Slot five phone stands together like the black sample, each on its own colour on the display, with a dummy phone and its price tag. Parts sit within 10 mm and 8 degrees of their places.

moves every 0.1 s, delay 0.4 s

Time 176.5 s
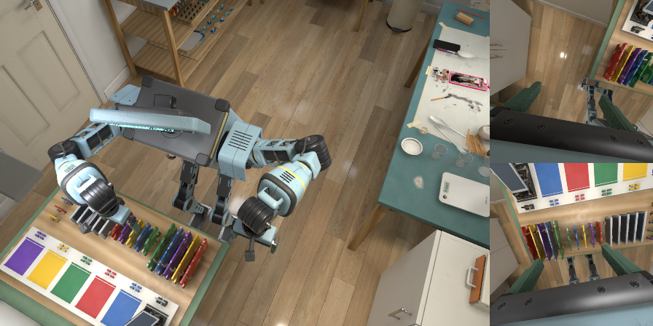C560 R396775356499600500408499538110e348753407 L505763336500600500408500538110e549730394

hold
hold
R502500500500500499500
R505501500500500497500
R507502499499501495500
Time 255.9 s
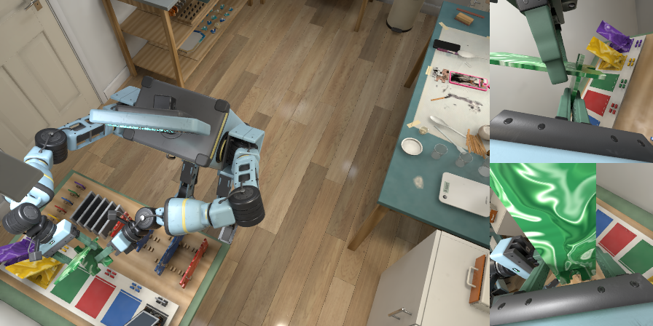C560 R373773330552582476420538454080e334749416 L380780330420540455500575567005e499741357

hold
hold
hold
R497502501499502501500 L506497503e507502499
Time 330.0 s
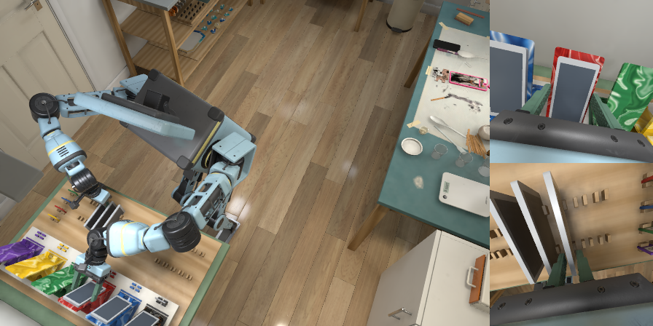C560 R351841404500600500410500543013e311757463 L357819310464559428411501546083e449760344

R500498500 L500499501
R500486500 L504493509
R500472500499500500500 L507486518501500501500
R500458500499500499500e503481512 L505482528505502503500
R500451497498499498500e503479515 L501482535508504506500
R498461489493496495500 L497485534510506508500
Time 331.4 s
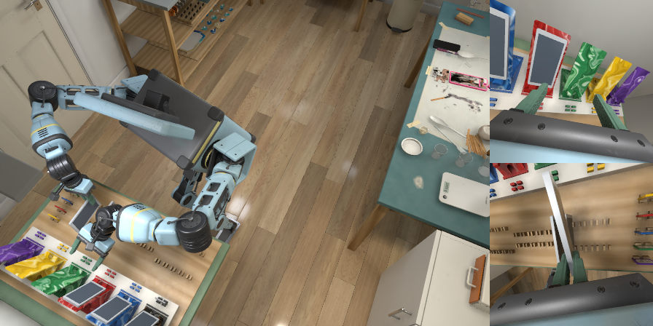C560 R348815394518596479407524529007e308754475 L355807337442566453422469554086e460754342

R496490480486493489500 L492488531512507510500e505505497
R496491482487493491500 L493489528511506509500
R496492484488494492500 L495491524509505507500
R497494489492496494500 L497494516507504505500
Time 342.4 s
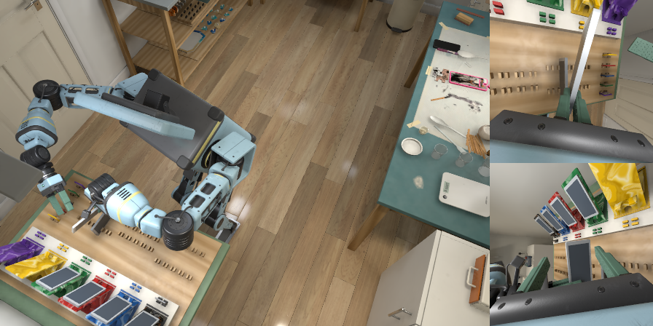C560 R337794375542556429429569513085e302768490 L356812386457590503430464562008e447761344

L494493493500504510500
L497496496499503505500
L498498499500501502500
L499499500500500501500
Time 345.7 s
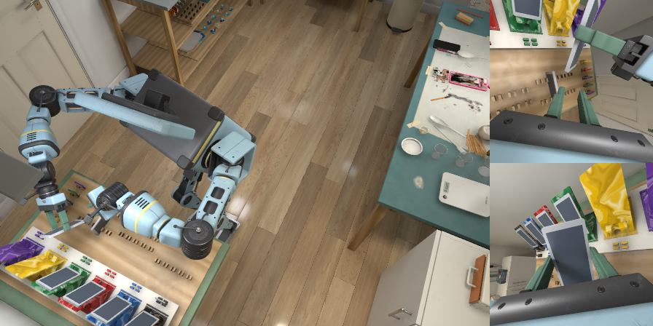C560 R332802360520564426416550521067e305761476 L357801381439579508446451568026e459762339

R476504483499508517500e512491479 L500516516501493484500
R476503483500508516500 L500515516500493484500
R477506481500507515500 L500515516500493484500
R478511481499506513500 L500516515500493484500
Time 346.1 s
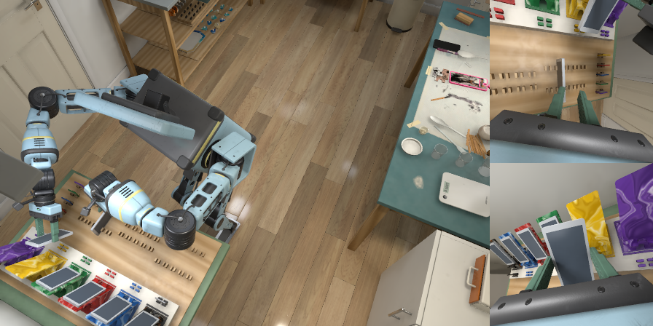C560 R322804353495566425409529531067e309756468 L358809387459591502428467561026e446758346

R485514484499504508500 L501522514500494486500e474506520
R492512490500502503500 L501527512500495489500e480509515
R497506495 L500523507500497494500
R500501498 L500515502500499498500
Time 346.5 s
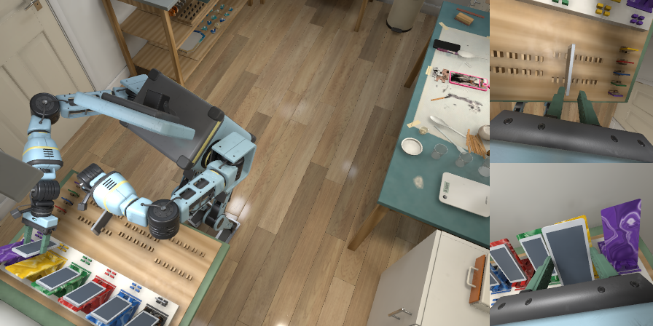C560 R311806345471561427409506541067e314754459 L358815394483599499416486552026e433758354

L501508500
hold
hold
hold
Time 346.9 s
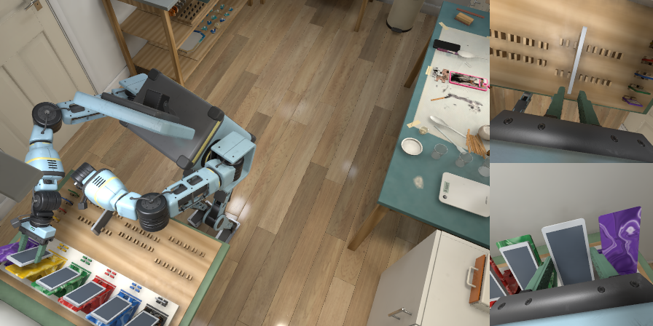C560 R306811340464559428411500545067e316758453 L358826399500600498411501545026e424761361

hold
R499508494500499500500 L500500500
R498516489500498500500 L500502500
R499518490500498500500 L500511500
R499514493e502508494 L500520500501499500500
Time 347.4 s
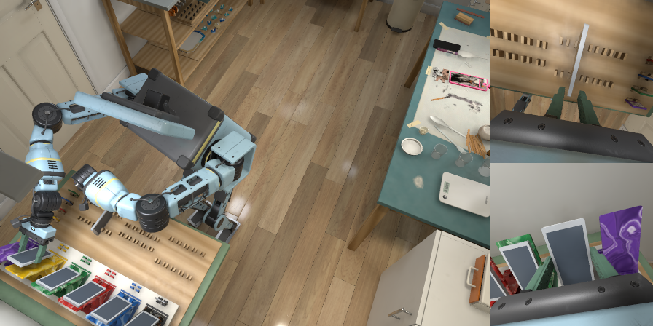C560 R307811340464559428411500545067e316758453 L358828399500600498411501545026e424763361

R500511497500499500500e502503497 L500525501
R500507500500499500519e500503498 L500526501501499499500
R500503501 L500519500
L500510500
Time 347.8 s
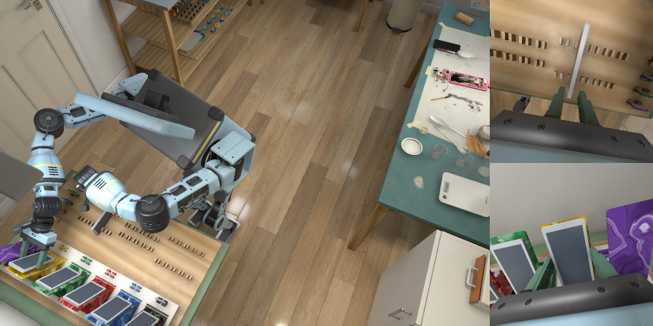C560 R306817336466559427410500543067e317762450 L358831399500600499411501545026e424764361

L501506500
hold
L500500500
L500499500500500500475
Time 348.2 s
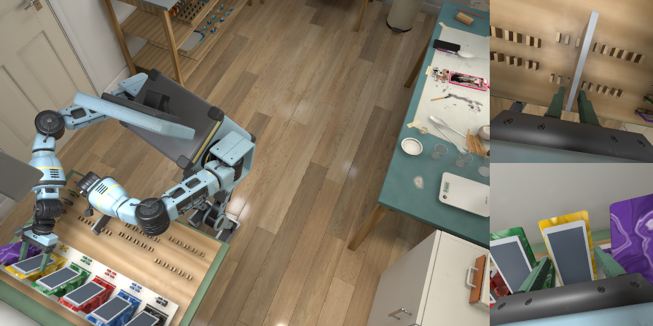C560 R306820335466559426409500542086e317763449 L358840399501600500410501544026e422769360

hold
hold
hold
R501499502
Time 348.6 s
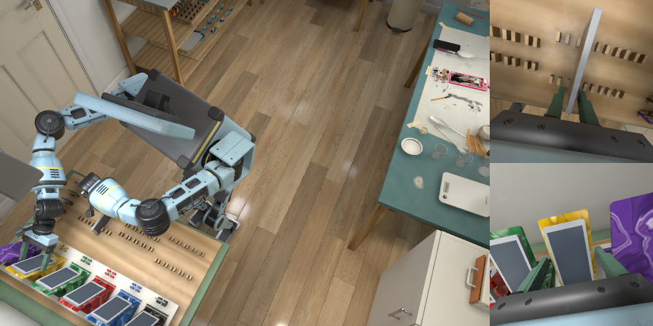C560 R306820335466559426409500542086e317763449 L358841399501600500410501544026e422770360

R505492510
R509484520500500499500 L500498500
R514480528500497493500e489482528 L500486501
R516481532500494487500e487482536 L499471501500500501500
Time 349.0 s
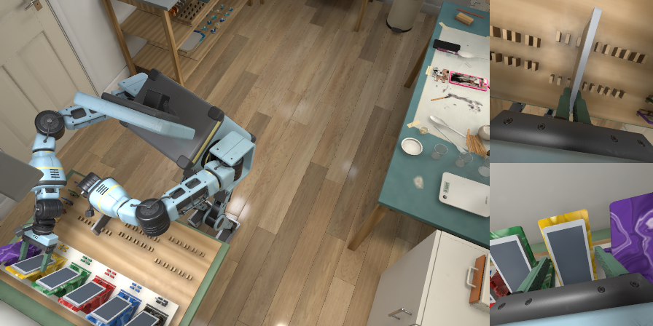C560 R306820336466559427409500542086e317763449 L358841399501600500410501544008e422770360

R516483532501493483500 L499457500
R516486529501492482500 L498452497500502503500e508473501
R516486527500492482500 L494461492500504509500
R516486526500492482500 L490474489500506514500
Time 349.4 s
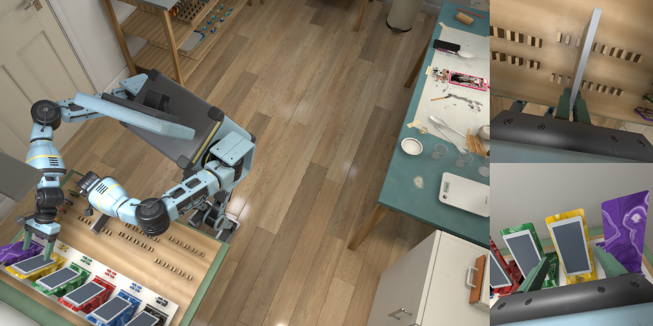C560 R311813345473561425408507539086e314758456 L358837399501600500410501544008e423769360

R516485526501492482500 L488484487499508516500
R516485527501492482500 L487489487499508517500
R516485528500492482500 L488490487500507517500
R515484528500492482500e492517527 L488489487500508518500
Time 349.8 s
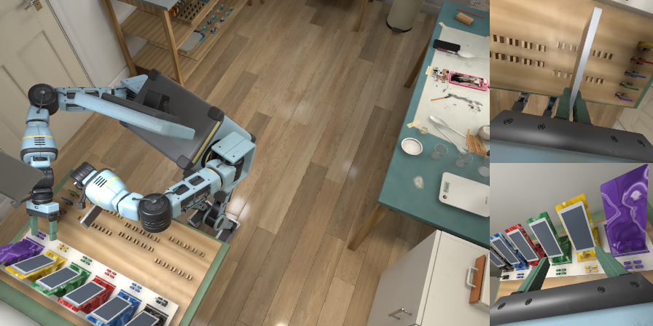C560 R318806358497565424409530529086e308755473 L356819397491600500412492548008e427759359

R514485526501492483500e495513522 L488489487499508518500
R513487523500493485500 L488489487499507517500
R509491516500495489500 L489490487499507517500
R505494508500497494500 L489488487499508517500
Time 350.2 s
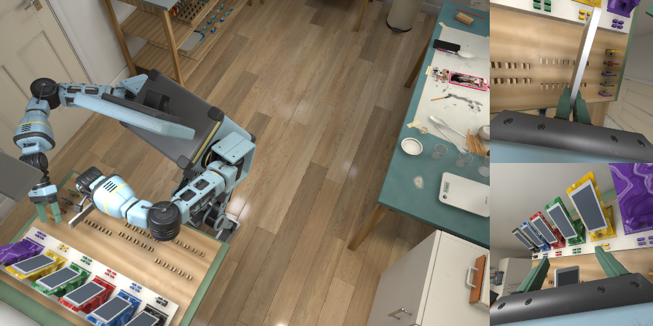C560 R324799370523563426418553520086e304762486 L351814392466594503424471558008e435759352

R502498503500499497500 L490489488500507516500e518510488
L491490489500506515500e514509491
L493493493499504510500
L496497497500503506500
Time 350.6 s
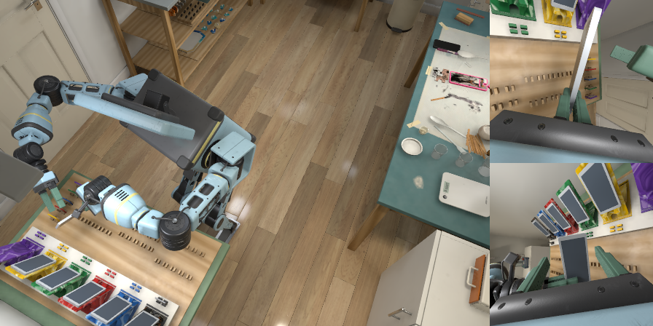C560 R329794379541557428428568513086e302767495 L345809386443582507441454567008e443763346

hold
L500500499
hold
hold
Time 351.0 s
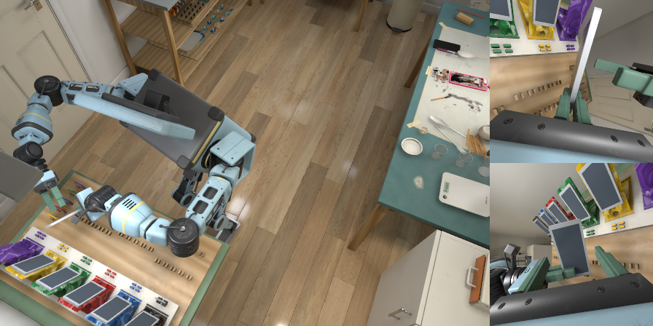C560 R329794379542556429429569513086e302768495 L342805383430570512457445571008e449767342

hold
R504504495501499501500
R508508490
R510511487501499501500
R509511487
R507509489
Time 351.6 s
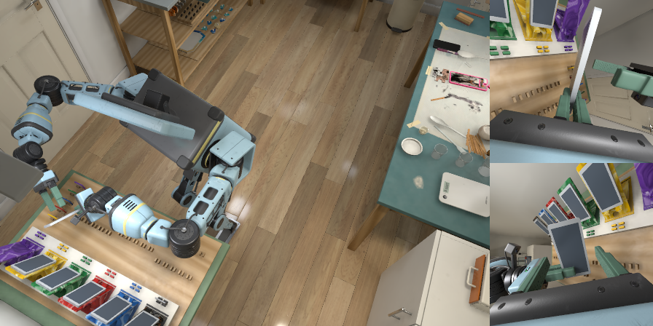C560 R329794379542556429429569513086e302767495 L342805382429569513458444571008e450768341

R505506492
R502503496
hold
hold
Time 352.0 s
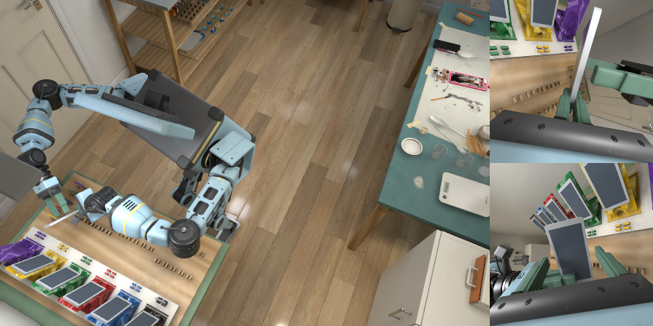C560 R333798374542558430428568512086e302768489 L342805382429569513458444571008e450768341

R500499500500500500460
R500499500500500500460
R500500500500500500460
R500500500500500500460
